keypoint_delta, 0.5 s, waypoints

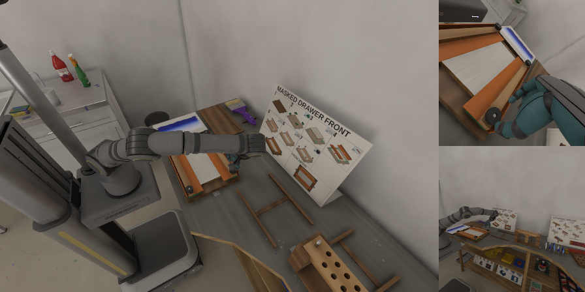R 22 607 504, 1 100 0, -49 0 87, 24, tips 12 14 104, 12 64 105, 5 37 61. Base. Camera 703, -4 71 71, 100 5 0

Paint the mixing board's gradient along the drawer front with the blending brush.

R500492500502500495498499503t501498501i501504501m500500505 B500500500
